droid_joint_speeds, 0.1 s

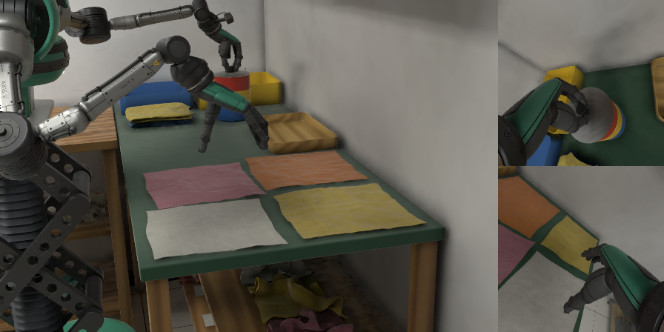R joints -1 47 16 124 45 -82 15, 442 -362 170, 0 0 -100, 100 0 0, 96, tips 15 -12 123, 21 106 124, 4 106 125, -13 107 122, -28 104 102. L joints 57 59 -42 72 44 -69 43, 603 514 171, 1 -1 -100, -81 -59 0, 16, tips 15 -32 124, 23 -62 125, 6 -63 125, -10 -43 56, -22 -42 51. Torso joints 283. Base. Camera 227 -1599 533, 19 93 -31, 98 -21 -4

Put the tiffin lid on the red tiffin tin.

[0.02, 0.00, -0.02, -0.01, -0.01, 0.00, 0.01, 0.00, 0.000, 0.000, 0.000, 0.000, 0.000, 0.000, 0.000, 0.000, 0.000, 0.000, 0.000, 0.000, 0.000, 0.000, 0.000, -0.01, -0.02, -0.01, -0.04, -0.01, 0.04, -0.01, 0.99, 0.000, 0.000, 0.000, 0.000, 0.000, 0.000, 0.000, 0.000, 0.000, 0.000, 0.000, 0.000, 0.000, 0.000, 0.000, 0.000, 0.000, 0.000, 0.00]
